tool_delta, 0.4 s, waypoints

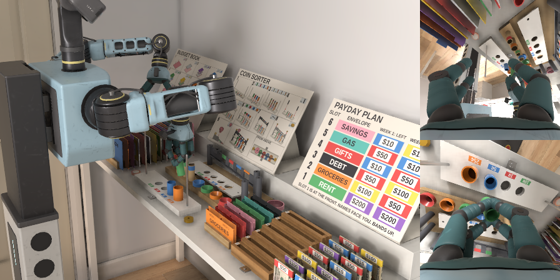R -99 663 1659, -2 100 3, -78 -3 62, 0, tips 19 -2 128, 19 5 132, -19 6 131, -19 -1 129. L -193 538 1911, -6 91 -42, 99 0 -15, 59, tips 19 38 131, 19 -38 131, -19 -38 131, -19 38 131. Base. Camera 788, 0 34 94, 100 0 0

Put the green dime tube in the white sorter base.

R506593537498500496500t500506497i500483491m500484492r500513493 L500500500500500500501t500500500i500500500m500500500r500500500 B500500500
